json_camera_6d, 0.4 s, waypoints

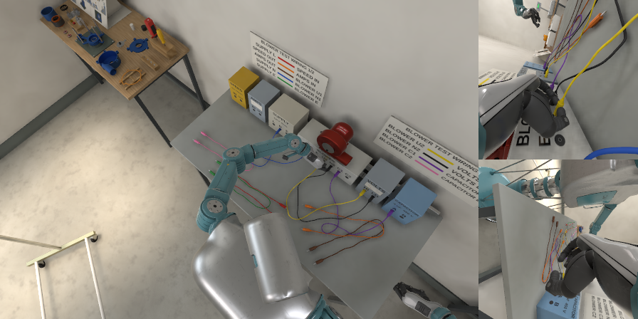R 629 471 1060, 29 -25 92, -94 -26 22, 13, tips 17 27 106, 18 66 108, 7 44 74. L 399 24 1387, 55 16 82, -60 -60 52, 2, tips 19 -35 107, 19 -58 108, 7 -45 63. Base. Camera 1358, -11 -41 -91
{"right": {"position": [0.629, 0.471, 1.060], "rotation": [-0.180, 0.934, 0.309, -0.941, -0.255, 0.223], "gripper": 0.013, "thumb": [0.017, 0.027, 0.106], "index": [0.018, 0.066, 0.108], "middle": [0.007, 0.044, 0.074]}, "left": {"position": [0.399, 0.024, 1.387], "rotation": [-0.578, 0.781, 0.236, -0.605, -0.604, 0.519], "gripper": 0.002, "thumb": [0.019, -0.035, 0.107], "index": [0.019, -0.058, 0.108], "middle": [0.007, -0.045, 0.063]}, "base": [0.000, 0.000, 0.000]}

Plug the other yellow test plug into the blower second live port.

{"right": {"position": [0.630, 0.471, 1.060], "rotation": [-0.181, 0.934, 0.309, -0.941, -0.256, 0.222], "gripper": 0.013, "thumb": [0.017, 0.027, 0.106], "index": [0.017, 0.067, 0.108], "middle": [0.007, 0.044, 0.074]}, "left": {"position": [0.402, 0.020, 1.386], "rotation": [-0.577, 0.780, 0.242, -0.603, -0.606, 0.518], "gripper": 0.000, "thumb": [0.019, -0.048, 0.099], "index": [0.021, -0.044, 0.100], "middle": [0.007, -0.045, 0.062]}, "base": [0.000, 0.000, 0.000]}
